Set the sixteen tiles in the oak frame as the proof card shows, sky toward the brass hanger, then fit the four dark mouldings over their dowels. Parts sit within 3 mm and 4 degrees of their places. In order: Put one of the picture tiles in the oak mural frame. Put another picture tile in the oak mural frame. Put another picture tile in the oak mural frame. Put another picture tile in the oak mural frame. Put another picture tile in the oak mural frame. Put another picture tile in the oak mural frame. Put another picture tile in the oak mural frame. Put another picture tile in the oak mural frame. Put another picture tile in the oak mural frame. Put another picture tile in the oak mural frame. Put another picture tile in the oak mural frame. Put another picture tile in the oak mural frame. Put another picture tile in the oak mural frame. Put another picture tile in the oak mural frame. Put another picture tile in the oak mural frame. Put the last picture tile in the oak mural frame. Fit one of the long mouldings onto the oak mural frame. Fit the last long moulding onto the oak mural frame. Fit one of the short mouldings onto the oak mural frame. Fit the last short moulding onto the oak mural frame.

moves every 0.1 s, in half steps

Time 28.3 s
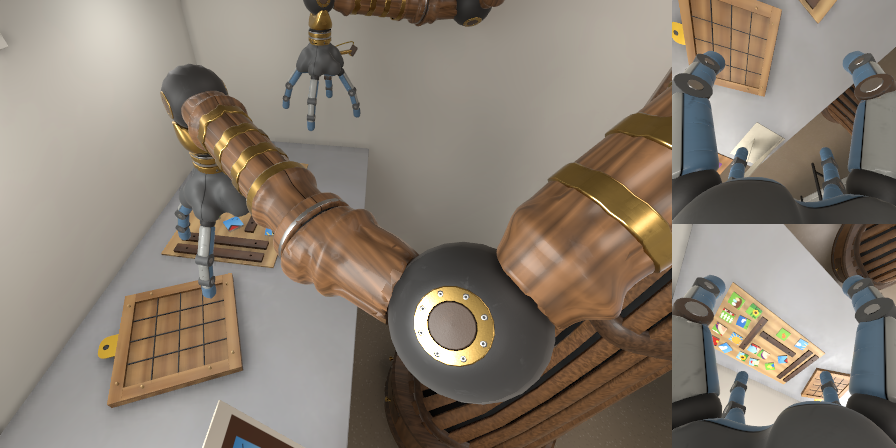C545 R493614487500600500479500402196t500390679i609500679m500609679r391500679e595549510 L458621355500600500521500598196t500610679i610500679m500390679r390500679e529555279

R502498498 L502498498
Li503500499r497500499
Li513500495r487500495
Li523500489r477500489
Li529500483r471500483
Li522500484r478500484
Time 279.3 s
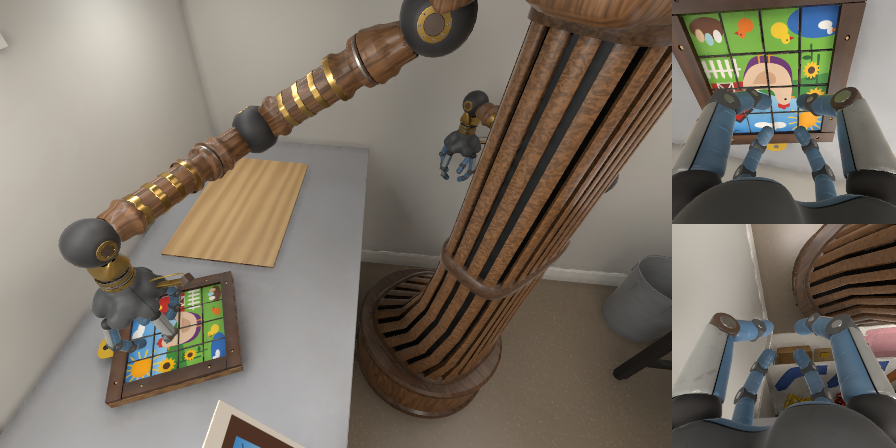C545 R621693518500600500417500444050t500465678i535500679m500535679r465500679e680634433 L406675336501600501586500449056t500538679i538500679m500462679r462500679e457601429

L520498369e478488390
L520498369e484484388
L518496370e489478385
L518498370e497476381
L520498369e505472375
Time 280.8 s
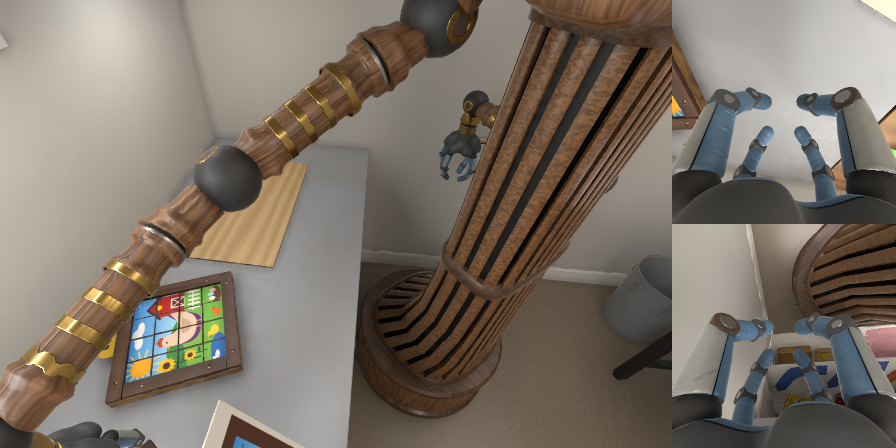C545 R622693518500600500417500444050t500465678i535500679m500535679r465500679e680634433 L414675268500600500586500450056t500538679i538500679m500462679r462500679e461585359

hold
hold
L502498503
L501498504
hold
hold
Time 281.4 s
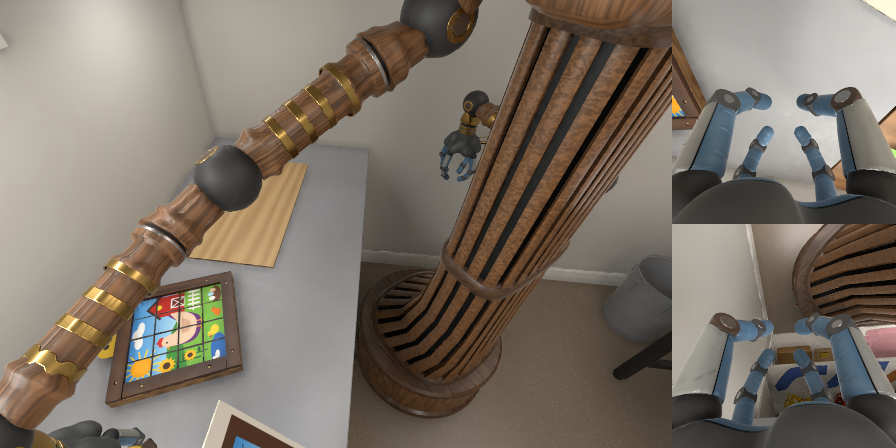C545 R622693518500600500417500444050t500465678i535500679m500535679r465500679e680634433 L414675268500600500586500450056t500538679i538500679m500462679r462500679e461585360

hold
hold
hold
hold
hold
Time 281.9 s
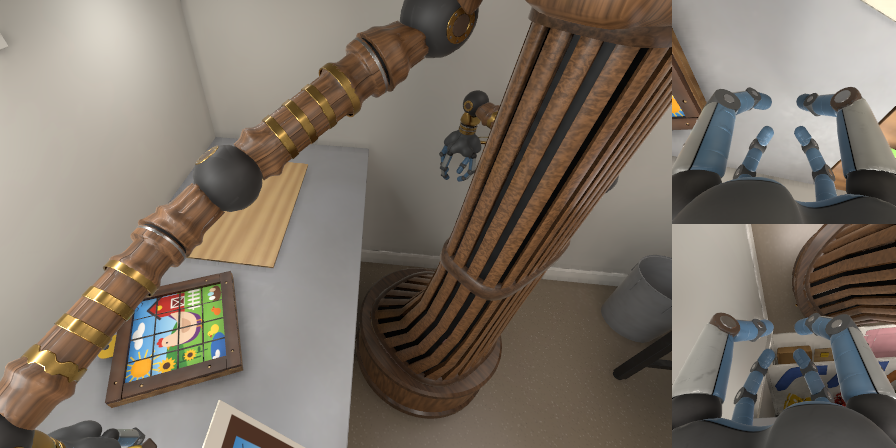C545 R622693518500600500417500444050t500465678i535500679m500535679r465500679e680634433 L414675268500600500586500450056t500538679i538500679m500462679r462500679e461585360

hold
hold
hold
hold
hold
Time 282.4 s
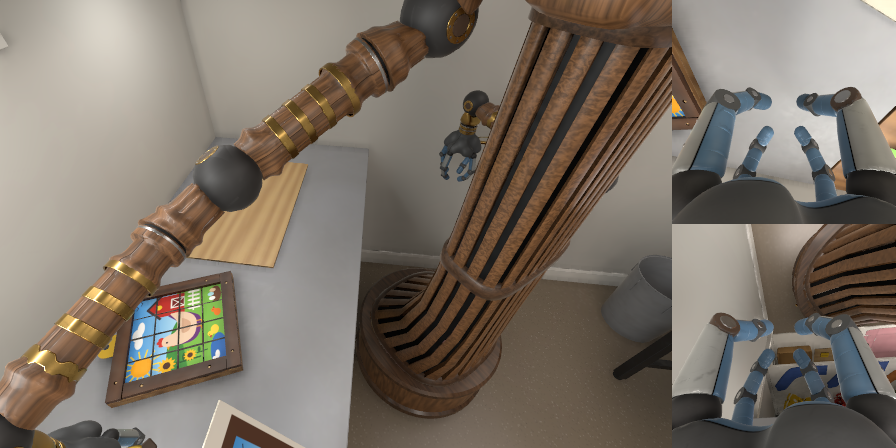C545 R622693518500600500417500444050t500465678i535500679m500535679r465500679e680634433 L414675268500600500586500450056t500538679i538500679m500462679r462500679e461585360

done
